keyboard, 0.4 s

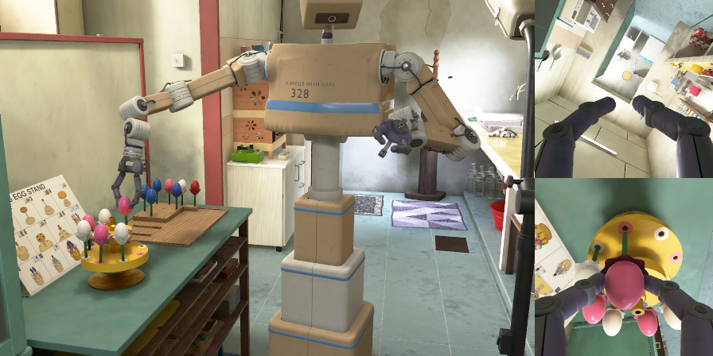R -452 466 1664, -15 95 -27, 87 -1 -48, 33, tips 0 -25 146, 0 25 146. L 295 224 1318, -37 14 -92, 82 52 -25, 16, tips 0 16 146, 0 -16 147. Base. Camera 691, 0 23 97, 100 1 0

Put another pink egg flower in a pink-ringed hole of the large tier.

R> f22 x15
